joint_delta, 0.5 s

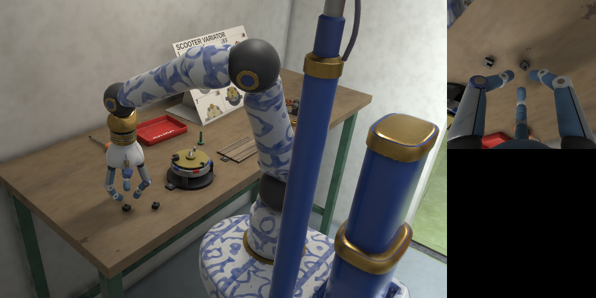R joints -91 18 -67 114 19 60 -12, 376 209 47, 1 0 -100, 89 46 0, 30, tips 0 -23 147, 20 12 147, -20 11 147. Torso joints 414. Base. Camera -329 700 667, 55 -67 -50, -75 -66 6

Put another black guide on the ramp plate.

R556465594501454485209499t500500500i500500500m500500500 B500500500
